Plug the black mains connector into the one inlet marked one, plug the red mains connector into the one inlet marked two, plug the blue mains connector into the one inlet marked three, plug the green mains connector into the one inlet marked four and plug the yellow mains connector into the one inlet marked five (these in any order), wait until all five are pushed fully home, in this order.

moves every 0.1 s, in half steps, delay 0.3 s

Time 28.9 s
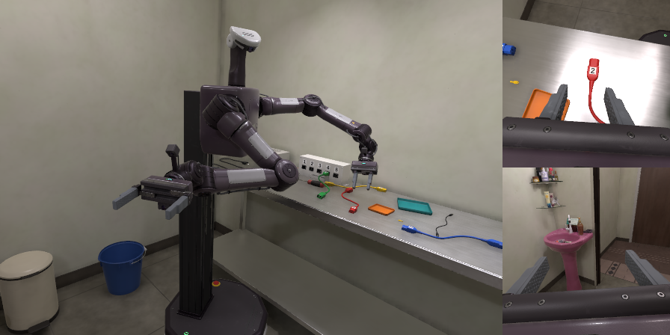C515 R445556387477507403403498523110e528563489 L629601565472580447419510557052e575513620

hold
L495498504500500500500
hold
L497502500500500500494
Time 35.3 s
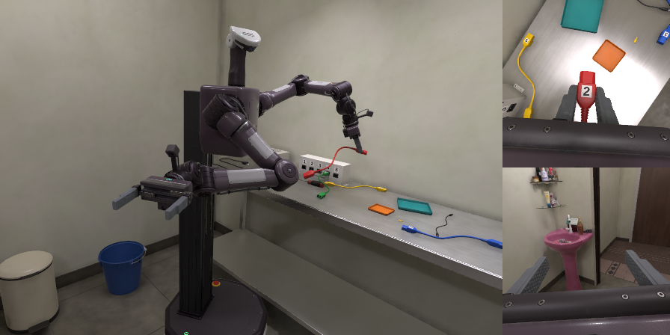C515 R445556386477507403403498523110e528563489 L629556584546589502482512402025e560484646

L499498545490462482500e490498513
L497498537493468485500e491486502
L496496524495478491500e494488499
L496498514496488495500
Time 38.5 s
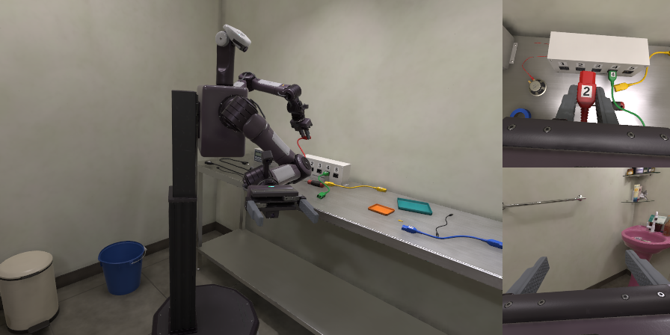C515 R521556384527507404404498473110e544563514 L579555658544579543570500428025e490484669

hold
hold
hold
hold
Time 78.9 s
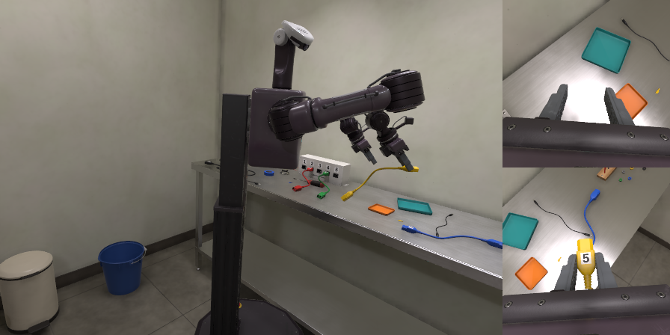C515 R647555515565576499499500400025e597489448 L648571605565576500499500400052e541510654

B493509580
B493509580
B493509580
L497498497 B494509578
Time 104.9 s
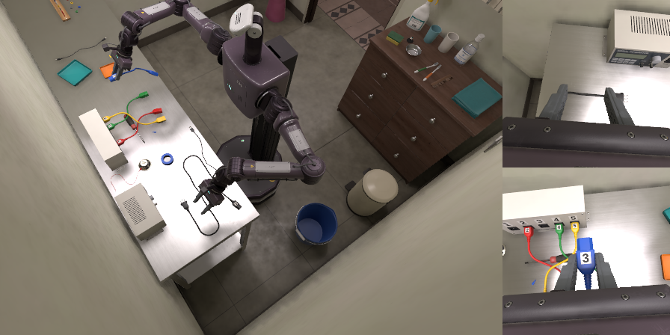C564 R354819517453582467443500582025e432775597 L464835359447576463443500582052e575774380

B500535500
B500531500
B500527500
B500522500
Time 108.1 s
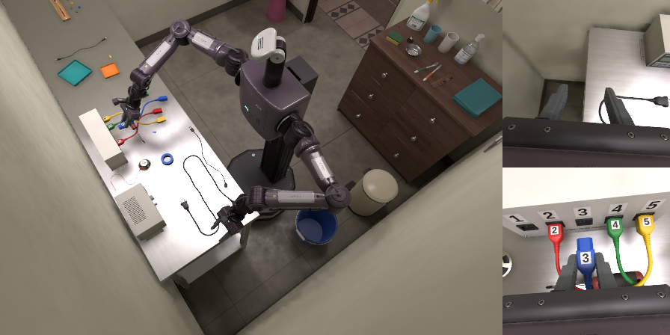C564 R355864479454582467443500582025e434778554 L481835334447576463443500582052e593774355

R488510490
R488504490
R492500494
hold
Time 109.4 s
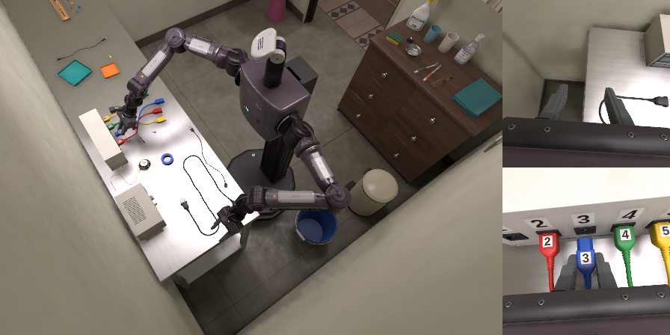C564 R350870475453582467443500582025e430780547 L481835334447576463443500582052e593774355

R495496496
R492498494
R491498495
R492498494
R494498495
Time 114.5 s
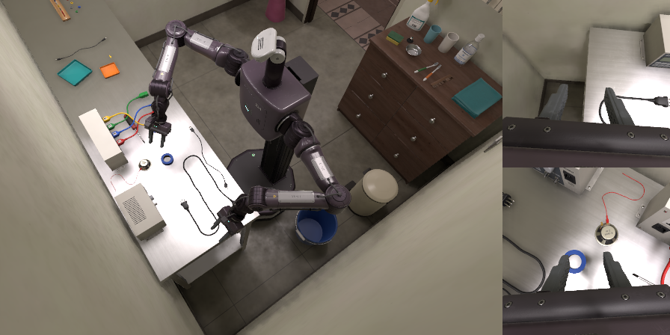C564 R410847441483588456404495526047e429769543 L481835334447576463443500582052e592774355

R613502430495454493500e485500430
R612502432494454492503e489504426
R612502432492454494500e492506423
R612502432492454494500e495506418
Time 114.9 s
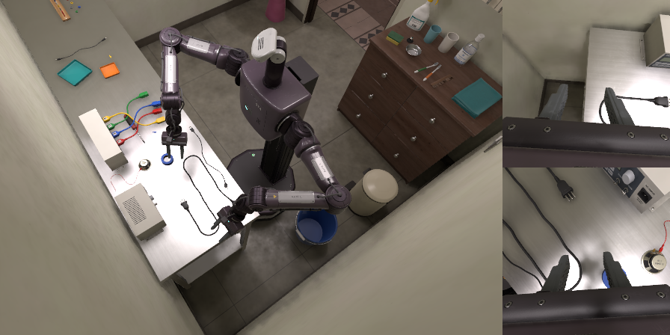C564 R435848425501589454400497491047e425768527 L481835334447576463443500582052e593774355

R612502432491454492500
R610502433491454492504
R609506438491452492500
R604518441491452492500
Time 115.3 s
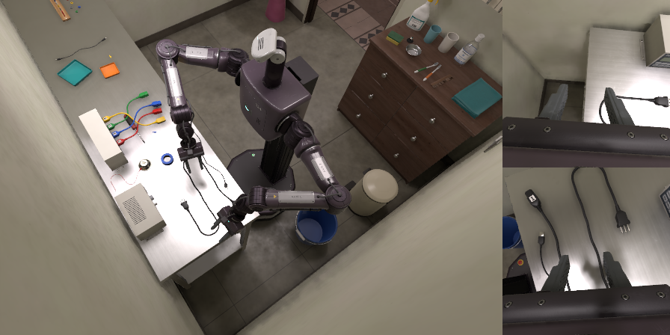C564 R459849410522586454410501457048e424769509 L481835334447576463443500582052e593774355

R592538446492464494500
R578558453494476495500
R558570465494484498500
R538570477496492499500
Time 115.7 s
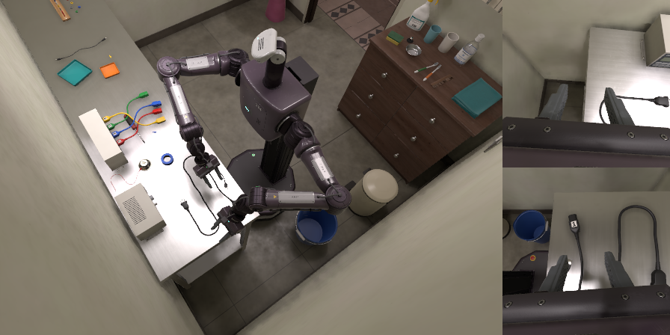C564 R483853395543581460430501428051e429774489 L481835334447576463443500582052e593774355

R520554488497496500500
R509532495497498500500
R503514500
hold
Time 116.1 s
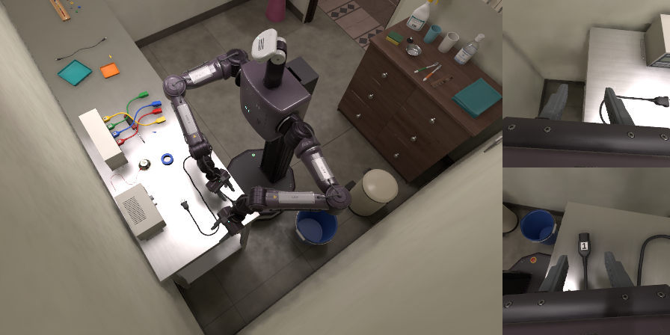C564 R495867387549579463439501421051e434784478 L481835334447576463443500582052e592774355

hold
hold
hold
hold
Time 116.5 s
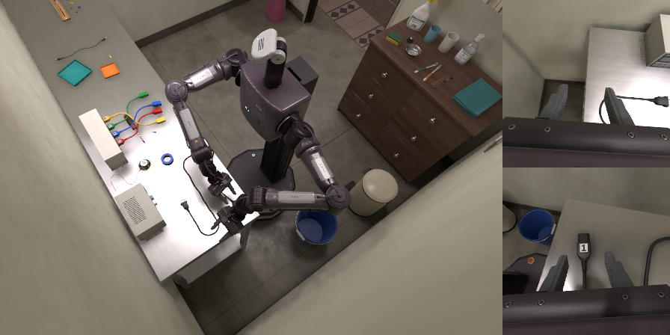C564 R495870387549579462439500421051e435785477 L481835334447576463443500582052e592774355

R499498504
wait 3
R508512499500502500494
R518524494500506500490
R522528492500506500500
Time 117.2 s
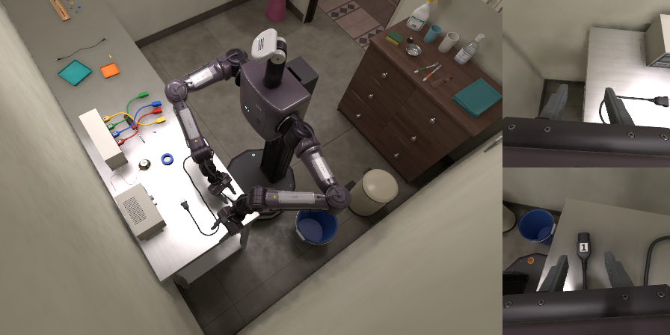C564 R495870387549579462439500421051e435785477 L481835334447576463443500582052e592774355

R518526494500504500500
R515526494
R512524495
R509520495
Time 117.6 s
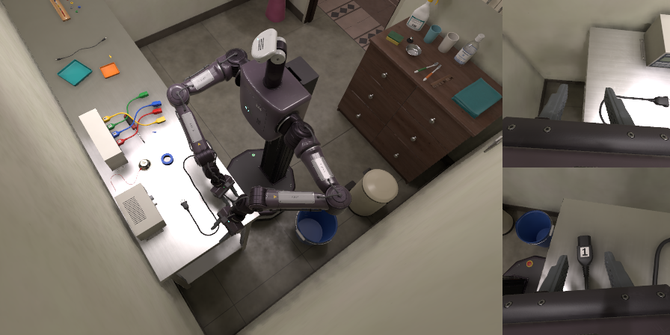C564 R499876385547579461436500423043e437789475 L481835334447576463443500582052e592774355

R508518496
R504510501
hold
R500498503
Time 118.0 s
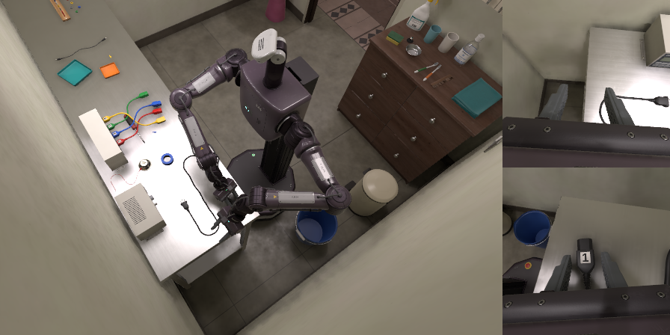C564 R501881383547579461436500423041e440793472 L481835334447576463443500582052e592774355

R500498503498500499460
R502498501498500499460
R500498503500500500460
R500498503
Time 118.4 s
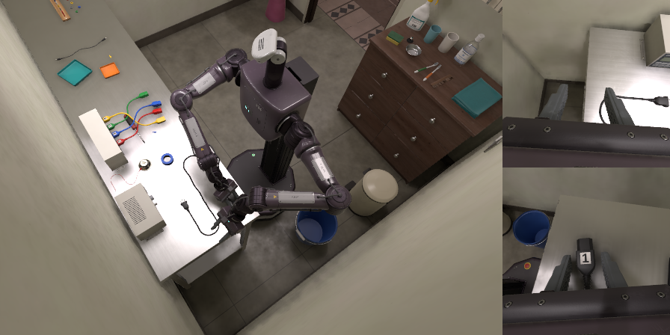C564 R501882383548579461436500423041e439793472 L481835334447576463443500582052e592774355

R500498503500500500470
hold
R500494503
R500478503
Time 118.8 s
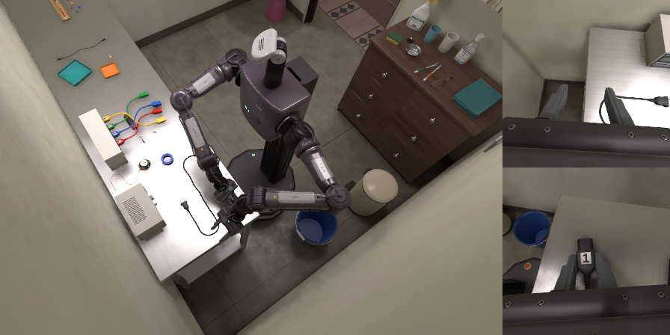C564 R501882383548579461436500423025e440793472 L481835334447576463443500582052e592774355

R500462503
R500458503
R500466503
R502478501
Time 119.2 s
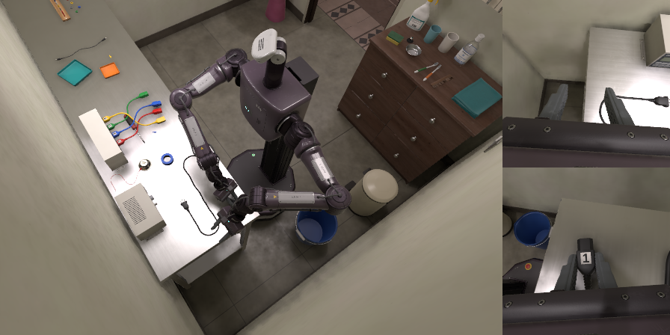C564 R501877383548579461436500423025e439791473 L481835334447576463443500582052e592774355

hold
hold
hold
hold
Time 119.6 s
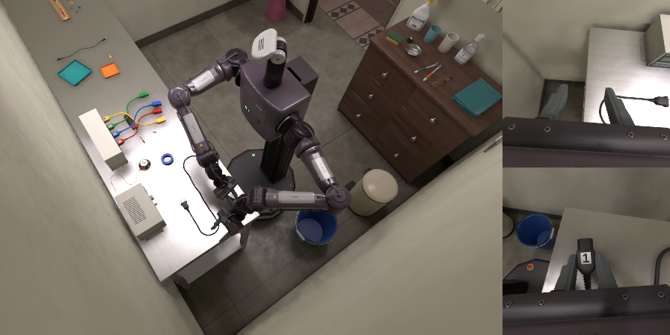C564 R501873383548579461436500423025e438788473 L481835334447576463443500582052e592774355

hold
R502500504
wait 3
R495480503498502499500
R490458502
R482430503497502497500
R476404504495502493500e478452526
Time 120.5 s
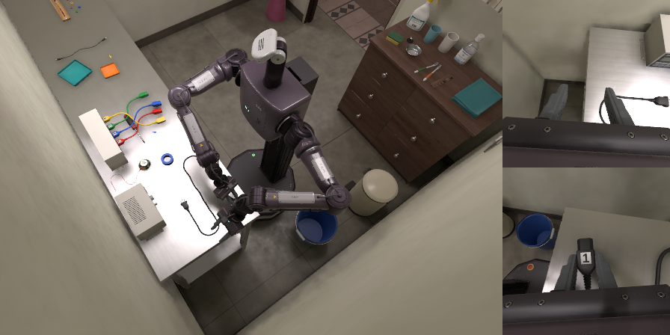C564 R501873383548579461436500423025e437788474 L481835334447576463443500582052e592774355

R471384504494502492500
R469376503494502492500
R468372504494502492500
R466370503494502492500
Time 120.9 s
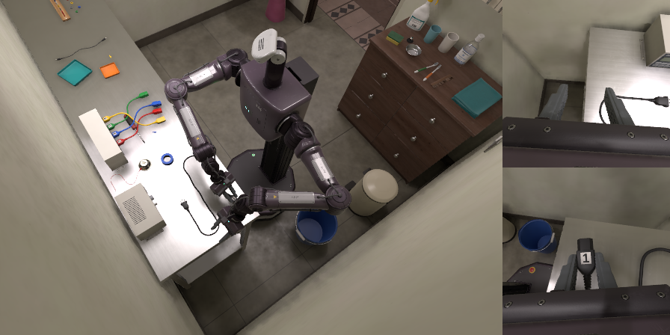C564 R497855383550576457435500424025e432778481 L481835334447576463443500582052e592774355

R466370506494504492500
R467370509494504492500
R465372507489506491500
R465372507483512489500
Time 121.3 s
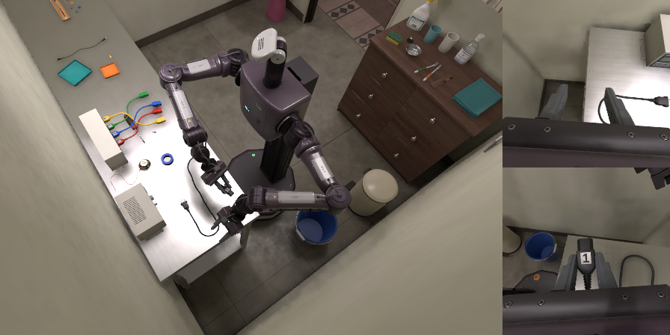C564 R489827383553570452433500426025e429767490 L481835334447576463443500582052e593774355

R463370510480518486500
R461368512477520486500
R462368515476522485500e494494557
R462368515474522484500e496496554
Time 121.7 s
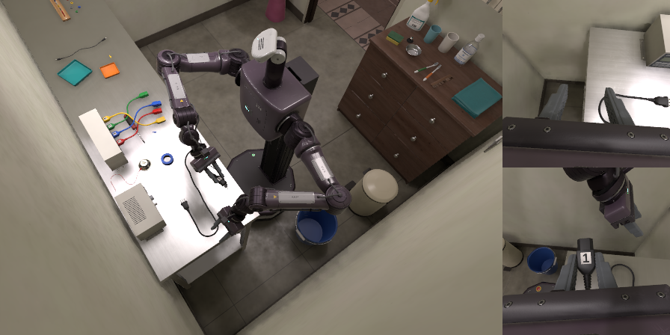C564 R482799385554561442427499431025e427762502 L481835334447576463443500582052e593774355

R462368515474522484500e499494548
R460370516476522485500
R459370515476522485500
R462368515476522485500
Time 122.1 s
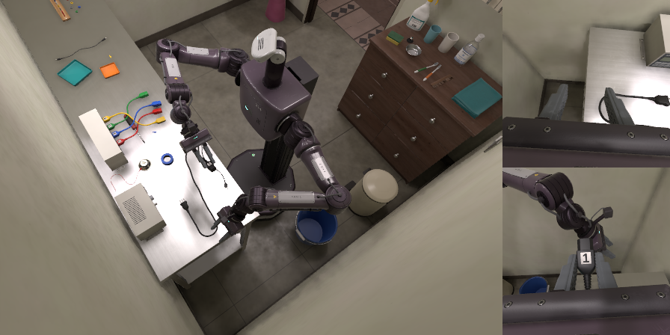C564 R473770387549542424417496445025e426761515 L481835334447576463443500582052e593774355

R463364513476522485500
R465364510475524487500
R468366507474532491500
R471364504474538497500e515454494
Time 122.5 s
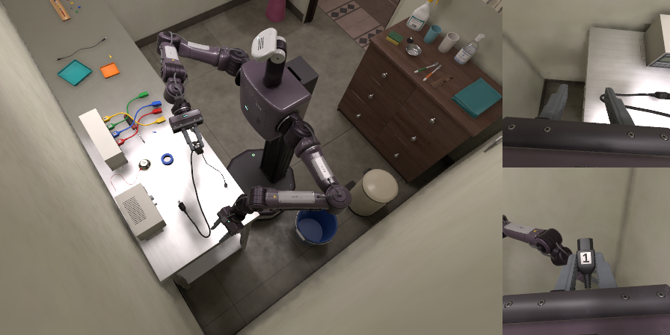C564 R464741390538522410408498460025e426759521 L481835334447576463443500582052e593774355

R473362501474540499500e522442487
R476362498473542501500e525438476
R477362496473544501500e531434469
R478366498474544499500
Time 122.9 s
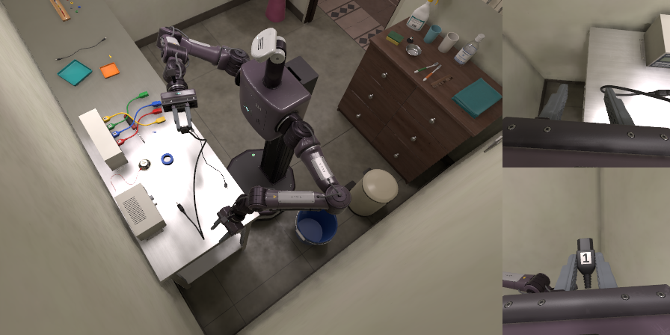C564 R456712391516502401401497484025e429749520 L481835334447576463443500582052e593774355

R482370500474544499500
R485374503475542502500
R488372505476542506500
R488368508480540509500
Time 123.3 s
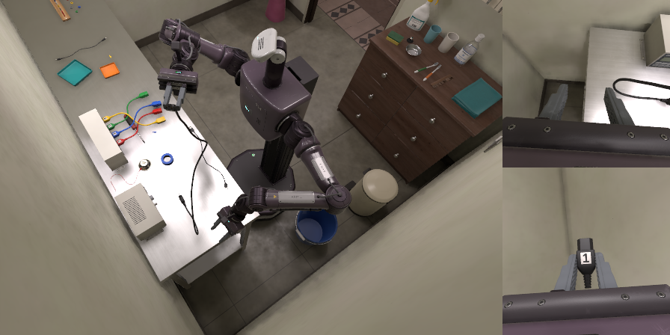C564 R451682389484483403401498517025e438734512 L481835334447576463443500582052e593774355

R492366509481542510500
R494368510483542512500
R498386512485538511500
R498406512487532510500
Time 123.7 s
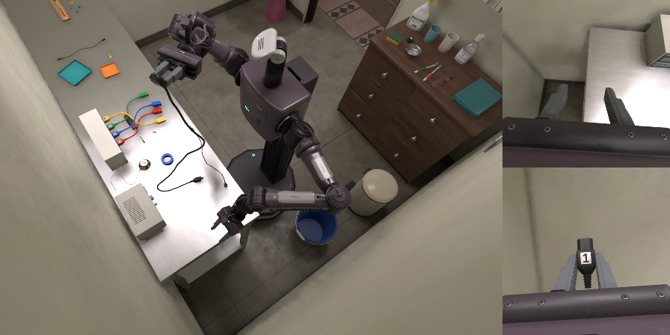C564 R448653390457466416411499546025e454720502 L481835334447576463443500582052e592774355

R497438510491522505500
R497466510495512503500
R497486510
hold
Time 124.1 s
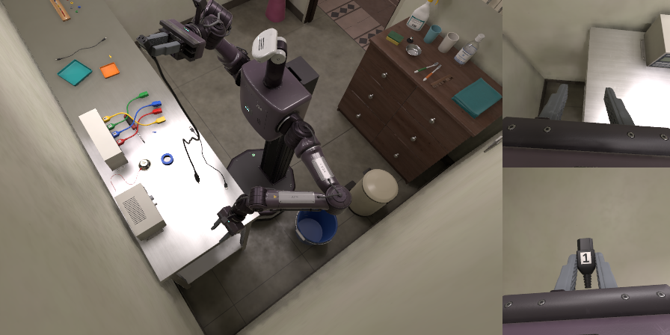C564 R448630391440455434426499567025e472712492 L481835334447576463443500582052e592774355

hold
hold
hold
hold
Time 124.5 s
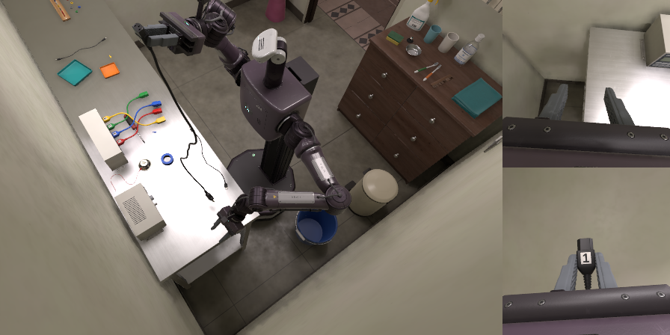C564 R447628392439453436428499570025e474712491 L481835334447576463443500582052e592774355

hold
R501500506
hold
hold
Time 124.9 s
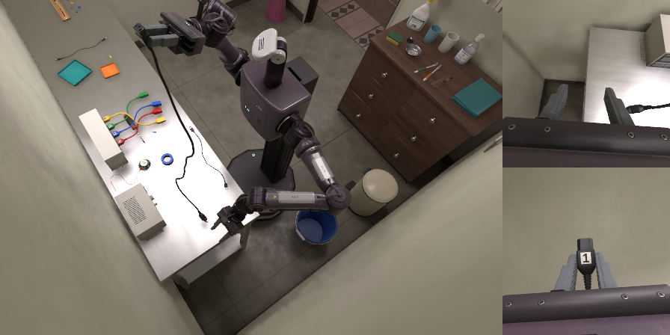C564 R448628391439453436428499570025e474712491 L481835334447576463443500582052e592774355

hold
hold
hold
R502498507
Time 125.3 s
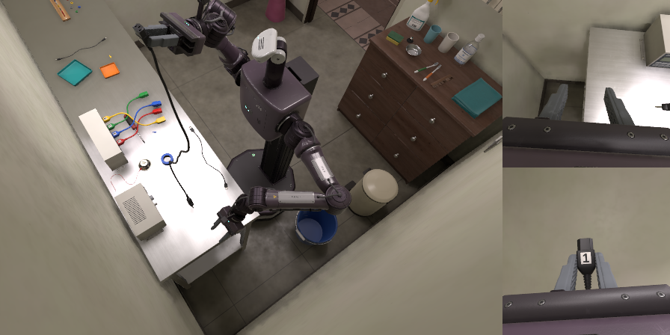C564 R447628391439453436428499570025e474712491 L481835334447576463443500582052e592774355

hold
R501498506497500500500
R501498506
hold
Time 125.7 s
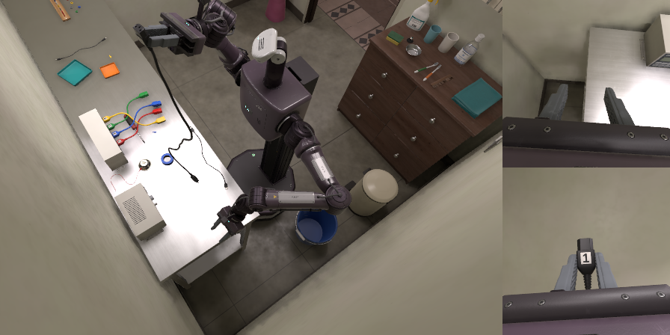C564 R448628391439453436428499570025e474712491 L481835334447576463443500582052e592774355

hold
hold
hold
hold
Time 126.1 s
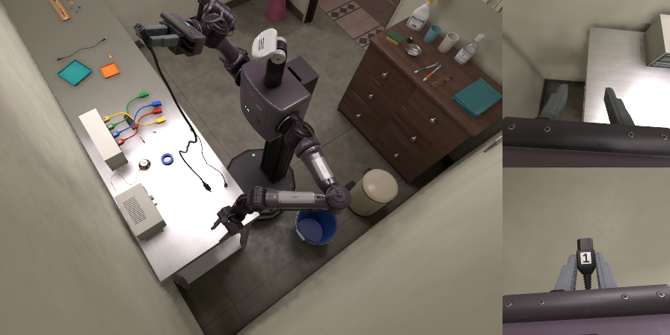C564 R448628391439453437428500570025e473712491 L481835334447576463443500582052e592774355

hold
hold
hold
hold
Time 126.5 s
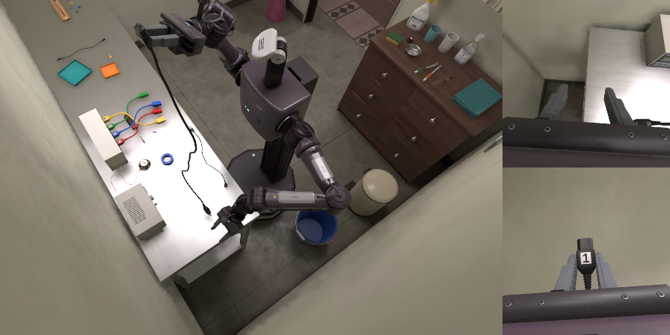C564 R448628391439453437428500570025e473712491 L481835334447576463443500582052e592774355

hold
hold
hold
hold
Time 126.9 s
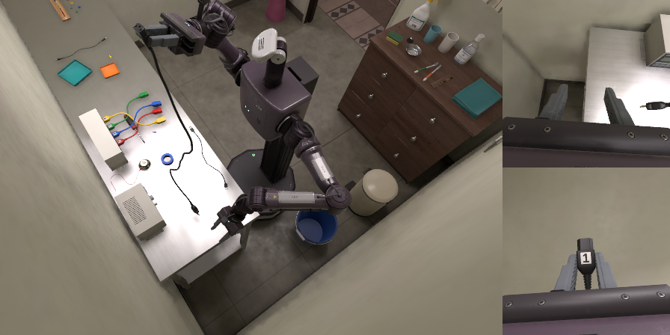C564 R448628391439453437428500570025e473712491 L481835334447576463443500582052e592774355

hold
hold
hold
hold
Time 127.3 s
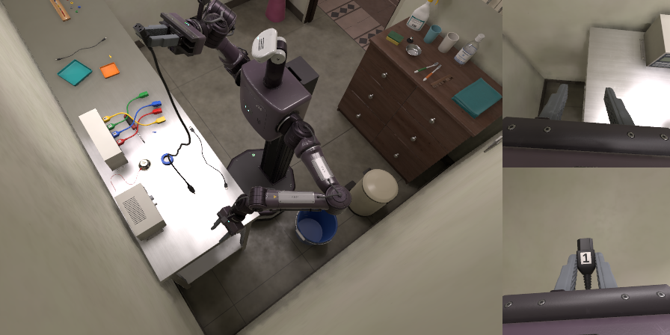C564 R448628391439453437428500570025e473712491 L481835334447576463443500582052e592774355

hold
hold
hold
hold
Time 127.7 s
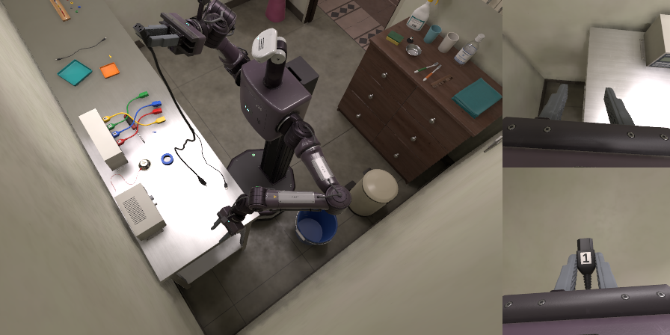C564 R448628391439453437428500570025e473712491 L481835334447576463443500582052e592774355

hold
hold
hold
hold
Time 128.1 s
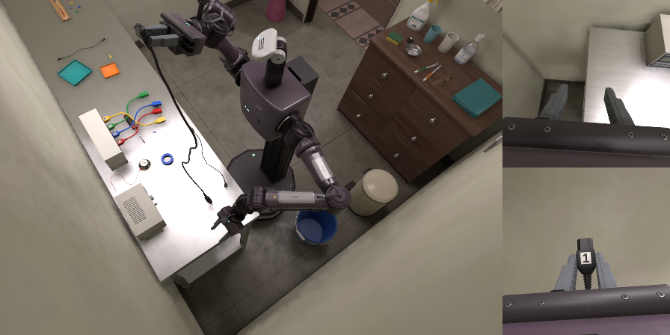C564 R448628391439453437428500570025e473712491 L481835334447576463443500582052e592774355

hold
hold
hold
hold
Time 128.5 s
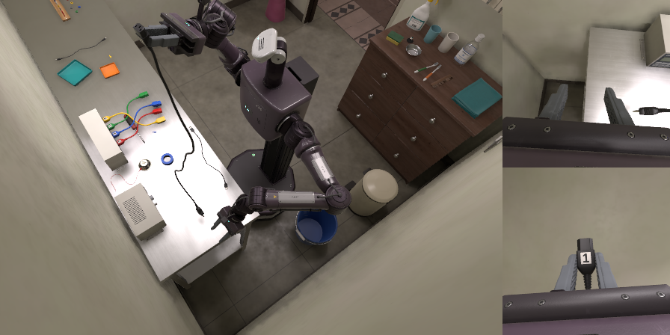C564 R448628391439453437428500570025e473712491 L481835334447576463443500582052e592774355

hold
hold
hold
hold
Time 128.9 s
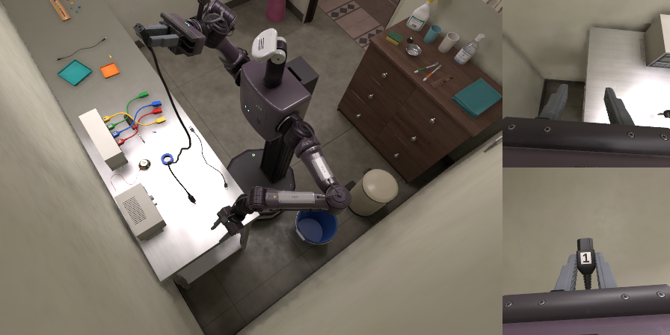C564 R448628391439453437428500570025e473712491 L481835334447576463443500582052e592774355

hold
hold
hold
hold
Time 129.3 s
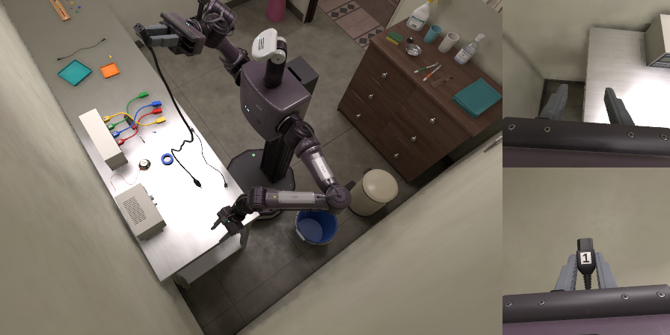C564 R448628391439453437428500570025e473712491 L481835334447576463443500582052e592774355

hold
hold
hold
hold
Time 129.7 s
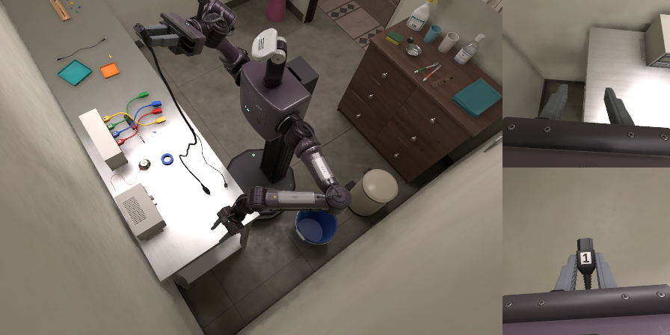C564 R448628391439453437428500570025e473712491 L481835334447576463443500582052e592774355

hold
hold
hold
hold
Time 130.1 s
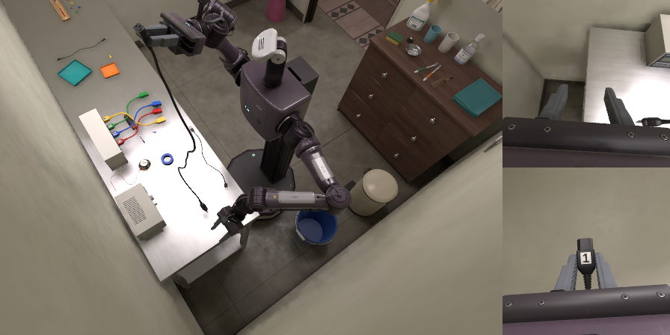C564 R448628391439453437428500570025e473712491 L481835334447576463443500582052e592774355

hold
hold
hold
hold
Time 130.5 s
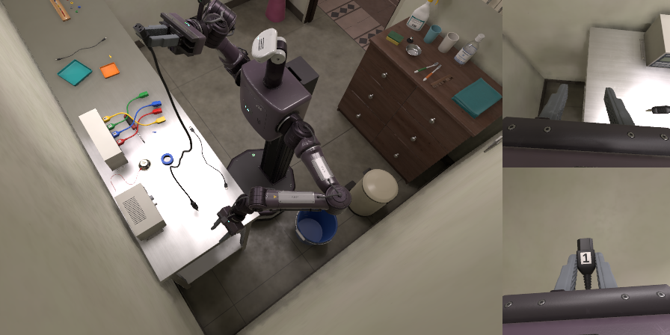C564 R448628391439453437428500570025e473712491 L481835334447576463443500582052e592774355

hold
hold
hold
hold
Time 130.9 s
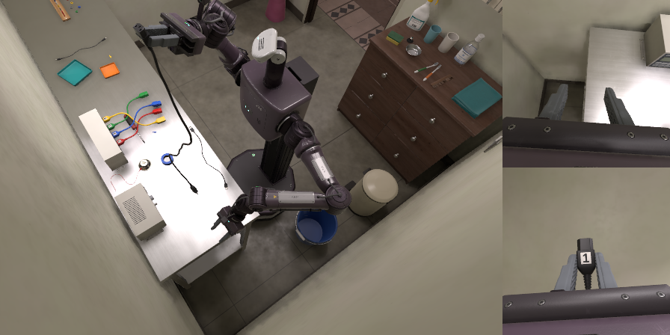C564 R448628391439453437428500570025e473712491 L481835334447576463443500582052e592774355

hold
hold
hold
hold
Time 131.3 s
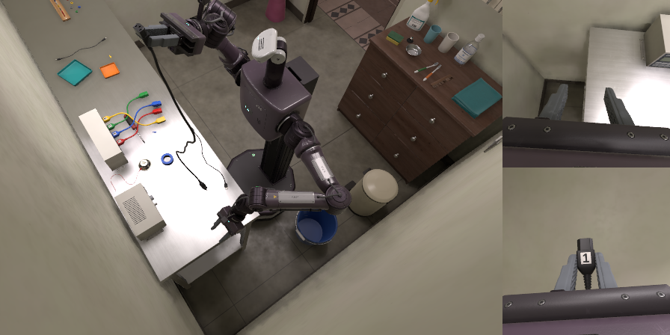C564 R448628391439453437428500570025e473712491 L481835334447576463443500582052e592774355

hold
R499498507
R494498516500502500500
R486500530
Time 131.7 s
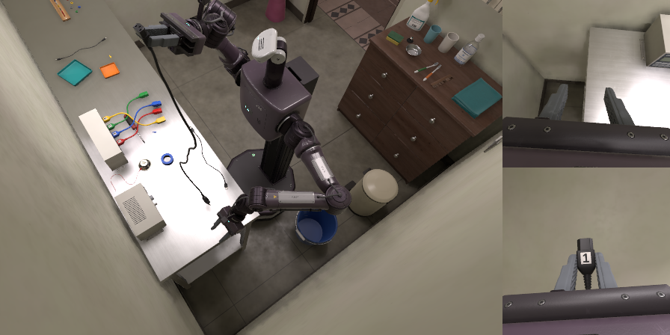C564 R448628391439453437428500570025e473712491 L481835334447576463443500582052e592774355

R474498553500502500500
R458498575500502500500
R445498597500504500500
R437500609500504500500
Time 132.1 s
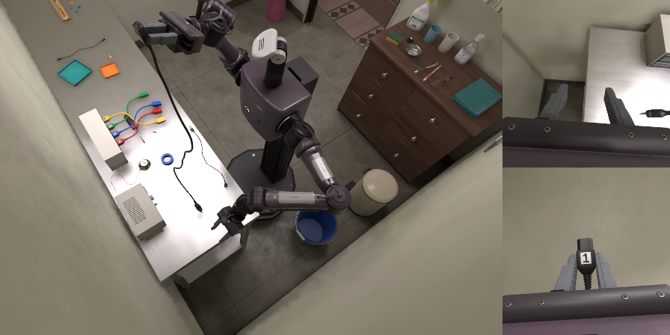C564 R446628395438453437429499570025e470712495 L481835334447576463443500582052e592774355

R434498614500504500500e457516579
R435498612500504500500
R436498611500504500500
R435498612500506500500
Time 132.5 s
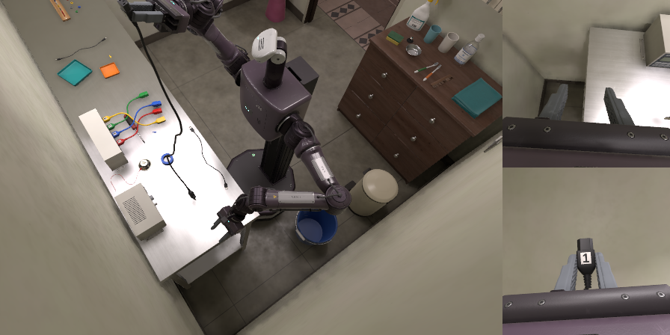C564 R433628416437453439431499572024e459715513 L481835334447576463443500582052e592774355

R434498614500506500500
R434498614500504500500
R432498615498504499500
R434498614498506499500
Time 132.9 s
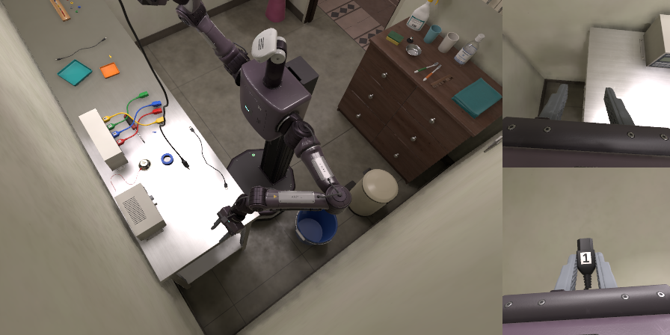C564 R418628440434453441434499575024e452721528 L481835334447576463443500582052e593774355

R434498614500506500500
R436498614500504500500
R436498614500504500500e501520540
R436498614500506500500
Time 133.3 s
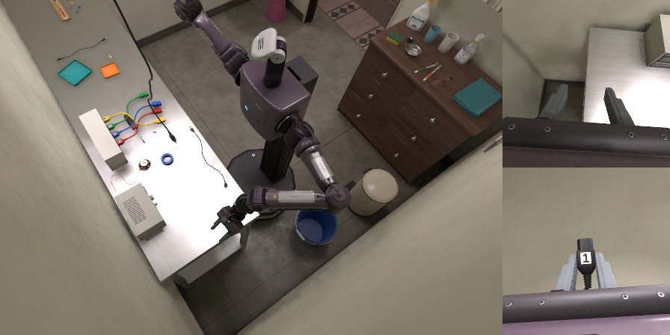C564 R403628464432453444437500577024e449727540 L481835334447576463443500582052e593774355

R436498614
R436500611500504500500
R436506608500506500500
R438520602500506500500
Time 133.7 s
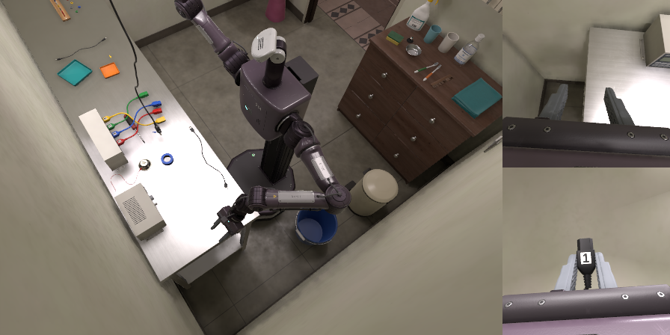C564 R388628489430453446439499579024e449731547 L481835334447576463443500582052e592774355

R446558577504504493500
R458596551509502486500
R470618524511500483500
R482628506511500483500
